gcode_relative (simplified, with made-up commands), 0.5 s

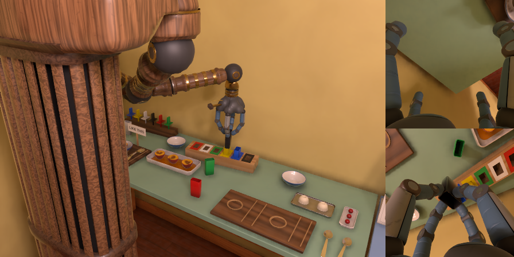R 617 -197 232, -1 0 -100, 97 22 -1, 40, tips 0 -29 179, 21 0 179, 0 31 179, -19 0 179. L 528 600 151, 0 0 -100, 0 -100 0, 195, tips 0 110 179, 110 0 179, 0 -110 179, -110 0 179. Base. Camera -648 -738 898, 78 46 -43, 51 -86 1

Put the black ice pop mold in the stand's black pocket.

T1 G91 G1 X85.4 Y-56.4 Z-42.9 A0.3 B0.1 C-6.2 S25.3
